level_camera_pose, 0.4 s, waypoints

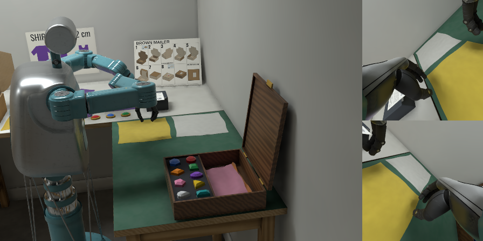R -197 796 1821, 4 100 1, 99 -4 16, 31, tips 15 24 125, 21 70 126, 4 70 125. L -223 797 2012, 4 100 1, -99 4 -16, 31, tips 15 -24 125, 21 -70 126, 4 -70 126. Base. Camera 899, -2 41 91, 100 5 0
R451699705504600501599496516031t500500500i500500500m500500500 L444699753504600501401504484031t500500500i500500500m500500500 B500500500

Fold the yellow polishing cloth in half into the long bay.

R449722703505600501599495516031i500500499m500499499 L441721751503600501401503484031
